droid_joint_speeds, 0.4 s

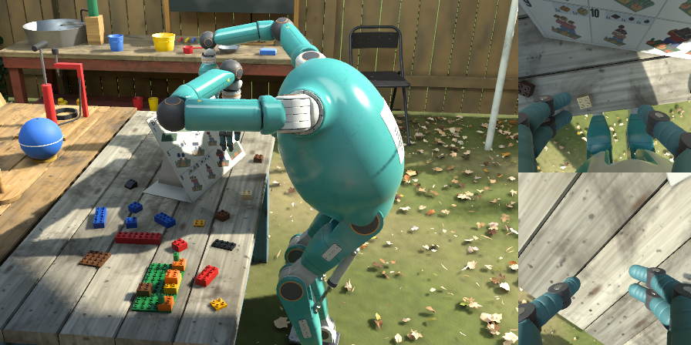R joints 114 93 -94 87 105 -80 -36, 525 -457 150, 1 0 -100, 61 79 1, 54, tips 0 -36 146, 12 35 147, -12 35 146. L joints 108 45 -60 135 -81 99 18, 302 48 173, -1 1 -100, -11 -99 -1, 74, tips 0 46 146, 12 -45 147, -12 -45 147. Torso joints 390. Base. Camera -127 1733 887, 18 -89 -43, -98 -20 0

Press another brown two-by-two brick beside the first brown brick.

[0.00, 0.00, 0.00, 0.00, 0.00, 0.00, 0.00, 0.58, 0.000, 0.000, 0.000, 0.000, 0.000, 0.000, 0.000, 0.000, 0.000, 0.07, -0.69, -0.31, -0.41, -0.34, -0.06, 0.13, 0.41, 0.000, 0.000, 0.000, 0.000, 0.000, 0.000, 0.000, 0.000, 0.000, 0.000, 0.000, -0.001, -0.001]
